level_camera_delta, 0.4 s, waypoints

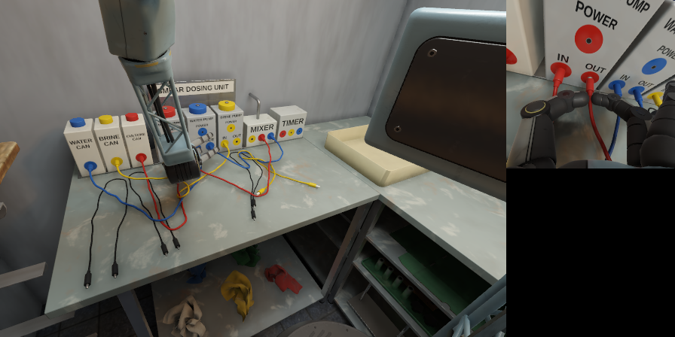R -233 488 770, -24 43 87, 86 -33 40, 2, tips 0 -15 159, 30 125 157, 0 11 161, -30 123 158. Camera 1332, 4 56 83, 100 -7 0

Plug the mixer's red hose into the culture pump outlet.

R494499513500501500498t500504497i500496503m500493496r500499501
